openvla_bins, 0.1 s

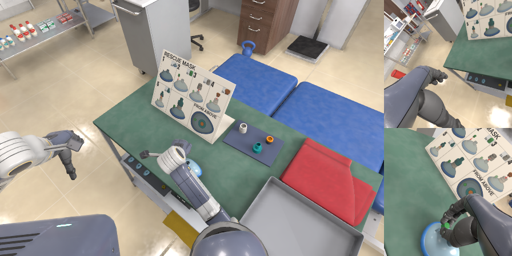R -56 121 928, 4 57 82, 13 -82 56, 4, tips 16 36 124, 23 55 125, 7 56 125, -10 42 56, -22 41 51. L -339 87 659, 5 61 79, 16 77 -61, 96, tips 15 12 123, 21 -106 124, 4 -106 125, -13 -107 122, -28 -104 102. Base. Camera 888, -5 -61 -79

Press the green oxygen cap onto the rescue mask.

128 129 129 128 128 128 0 128 128 128 128 128 128 128 128 128 128 128 128 128 128 128 128 128 128 128 128 128 255 128 128 128 128 128 128 128 128 128 128 128 128 128 128 128 128 128 128
